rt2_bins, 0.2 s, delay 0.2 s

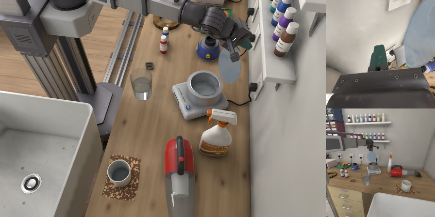R 762 -142 287, 74 23 -63, -60 -19 -78, 0. Camera 574 -878 944, -8 53 -84, 99 16 0

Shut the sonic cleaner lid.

0 112 120 124 126 136 128 255
